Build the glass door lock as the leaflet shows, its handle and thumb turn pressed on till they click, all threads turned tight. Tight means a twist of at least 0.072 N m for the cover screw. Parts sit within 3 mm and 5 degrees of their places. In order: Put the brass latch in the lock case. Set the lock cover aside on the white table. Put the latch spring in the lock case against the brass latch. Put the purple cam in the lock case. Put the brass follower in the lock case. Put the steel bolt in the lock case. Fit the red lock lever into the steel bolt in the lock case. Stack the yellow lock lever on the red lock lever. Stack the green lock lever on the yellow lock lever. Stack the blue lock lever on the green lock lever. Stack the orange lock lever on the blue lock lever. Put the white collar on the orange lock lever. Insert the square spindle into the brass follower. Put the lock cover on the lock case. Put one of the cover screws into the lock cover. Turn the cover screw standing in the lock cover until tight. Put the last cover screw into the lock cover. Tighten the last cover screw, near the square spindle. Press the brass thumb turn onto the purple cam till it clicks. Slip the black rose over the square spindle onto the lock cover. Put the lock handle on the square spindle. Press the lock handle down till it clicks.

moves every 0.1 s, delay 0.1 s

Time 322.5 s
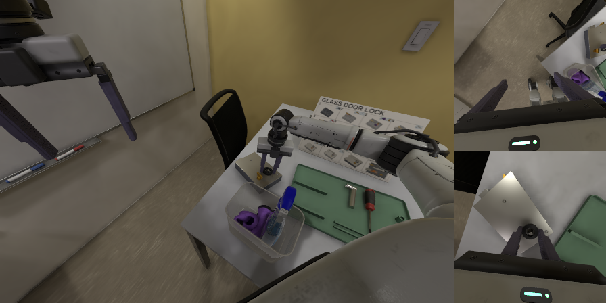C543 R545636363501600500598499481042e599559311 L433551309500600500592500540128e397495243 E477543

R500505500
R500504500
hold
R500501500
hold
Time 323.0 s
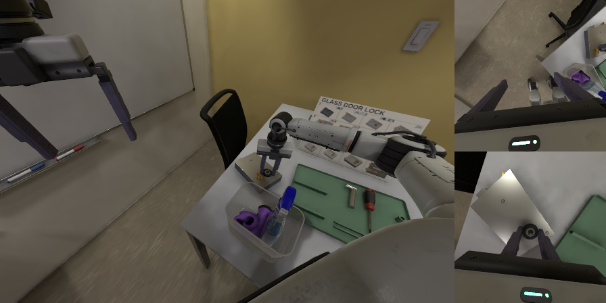C543 R545638363501600500598499482042e599560311 L433551309500600500592500540128e397495243 E477543

hold
R500500500500500500510
R500500500500500500507
hold
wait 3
R500498500
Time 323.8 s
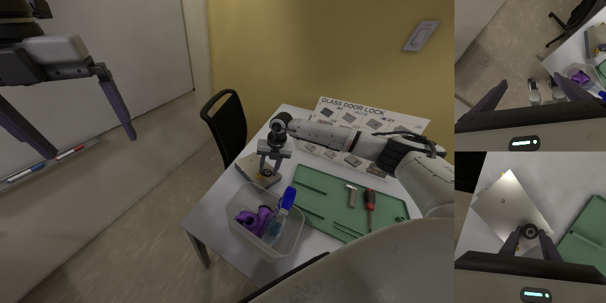C543 R545638363501600500598499482049e599560311 L433551309500600500592500540128e397495243 E477543

R500493500
R505487498499503500500
R512483495496508501500
R524485491493515502540
R537491485490522504540
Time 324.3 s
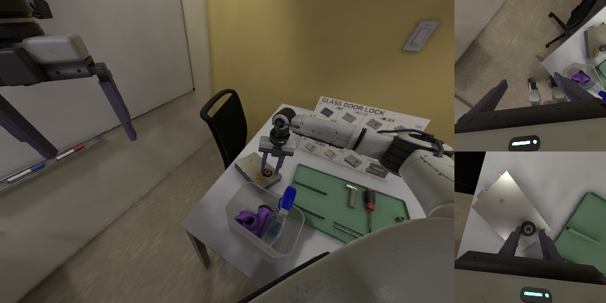C543 R547633362500600498597500476049e601558311 L433551309500600500592500540128e397495243 E477543

R546496481487528507540
R550498480486532509540
R551499480487533510540
R551498480489533511529
R551498482490533513500
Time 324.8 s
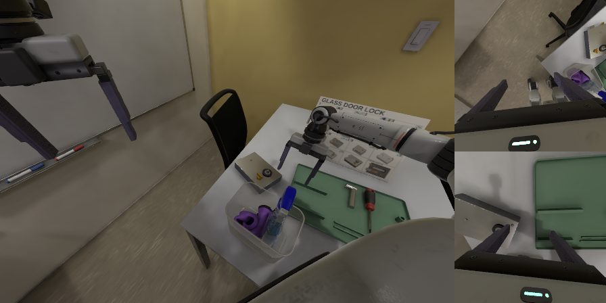C543 R571631352480596480572500431120e616552298 L433551309500600500592500540128e397495243 E477543

R550498483491533515500
R549498484493532515500
R550497486496532516500
R550497487498533516500
R551497489500533516500
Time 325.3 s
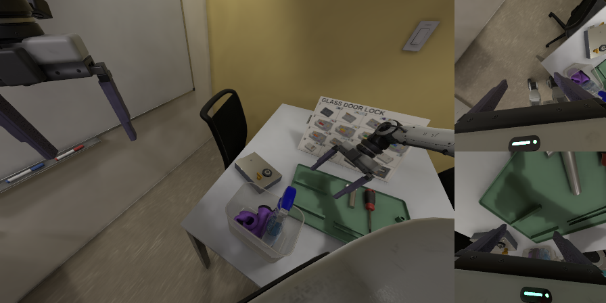C543 R599630343445583490518500402128e627539283 L433551309500600500592500540128e397495243 E477543

R550497490502532516500
R549496492503531515500
R545498494504528513500
R539504495505524511500
R530511496505518508500
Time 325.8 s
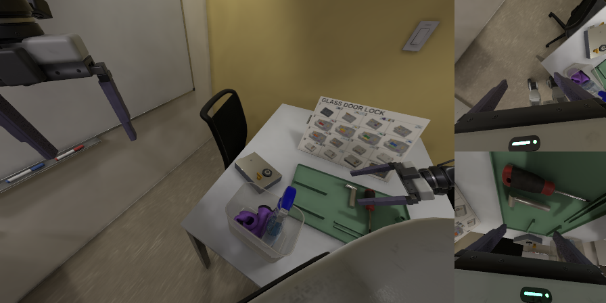C543 R627628338430565531460500408128e629537280 L433551309500600500592500540128e397495243 E477543

R518517499503511504500
R507520501501505502500
R501518501
R499512501
hold
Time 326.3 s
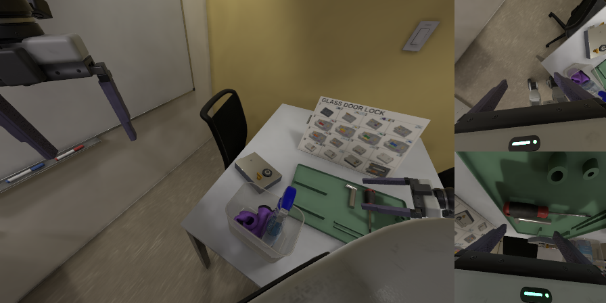C543 R635636336432557546444501417128e627552282 L433551309500600500592500540128e397495243 E477543

R500501500
R500500500
hold
R499501500
R498503501
R496506502
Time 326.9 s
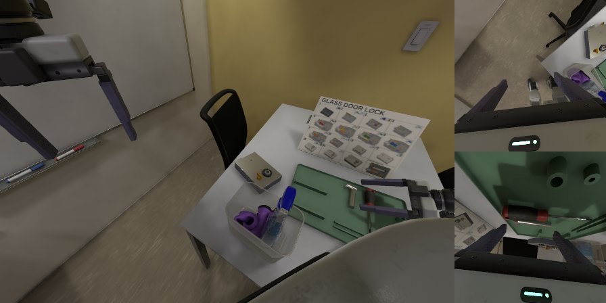C543 R635638336432557546444501417128e626553282 L433551309500600500592500540128e397495243 E477543

R494510503
R492512504
R492512504
R494510504
R496507503
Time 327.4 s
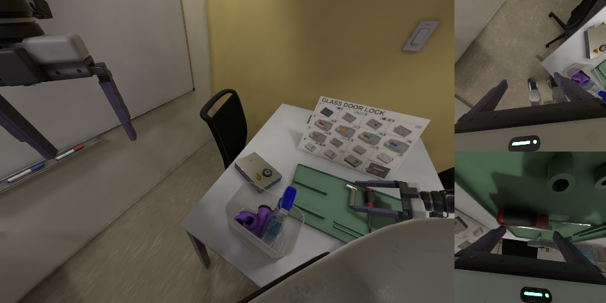C543 R632643338432557546444501417128e625556282 L433551309500600500592500540128e397495243 E477543

R497504502500500500472
R499502501
hold
hold
hold
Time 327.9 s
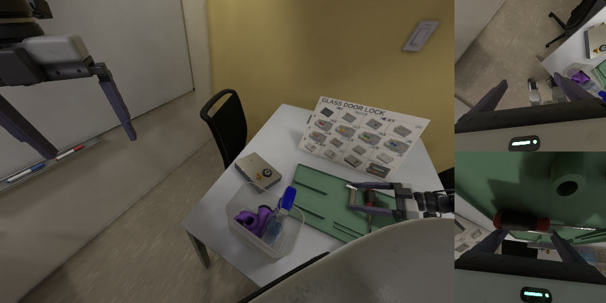C543 R631645339432557546444501417115e624558283 L433551309500600500592500540128e397495243 E477543

hold
R500498500
R500493500
R500486500
R499478500500498499500
R495473501499494498500
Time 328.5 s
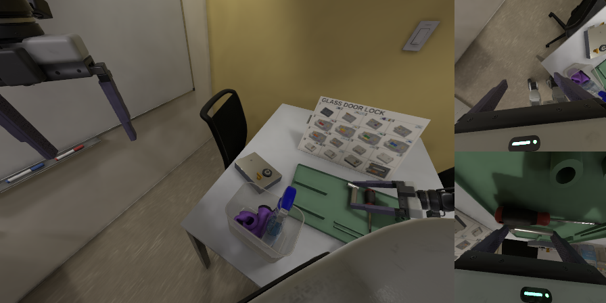C543 R631641339432558546444501417115e626554282 L433551309500600500592500540128e397495243 E477543

R487474502498485496500
R480479502497477493500
R477486503497471491500
R476490503497467489500
R475493503498465487500
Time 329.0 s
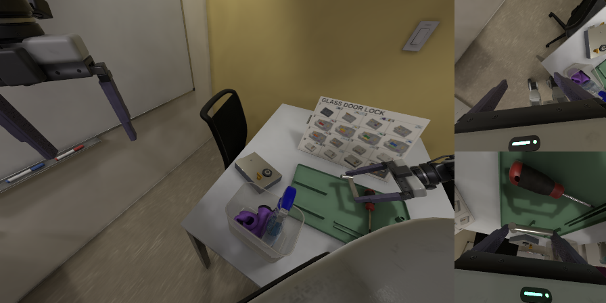C543 R622630340428568516480502402115e627543283 L433551309500600500592500540128e397495243 E477543

R476493504500463486500
R476492505502460486500
R476492507505459485500e491499517
R476491509508458486500e492496515
R476490511510457487500e493496512
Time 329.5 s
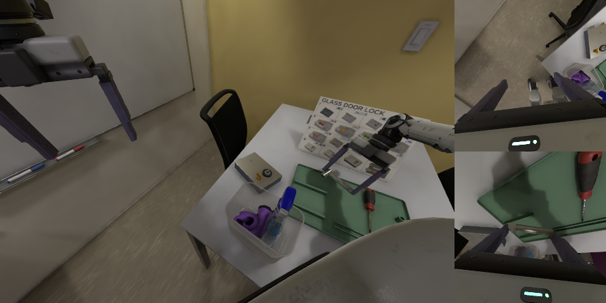C543 R608626343454585474551501414115e623545291 L433551309500600500592500540128e397495243 E477543

R476490513511457489500
R476489514513458491500
R474490516514458494500
R473491517515458496500
R471493518515458499500
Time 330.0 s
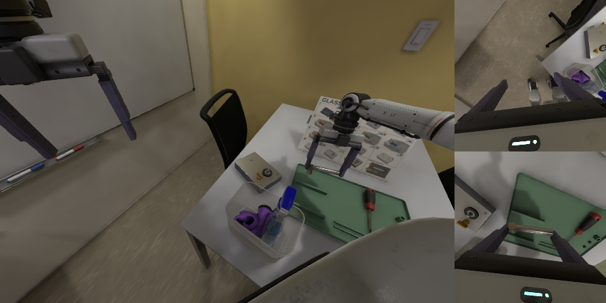C543 R594620351494597475598501479115e619543296 L433550309500600500592500540128e397494243 E477543

R469497518516459501500
R468501518516459504500
R467503518515458506500
R466503518513457508500
R464502517512457510500
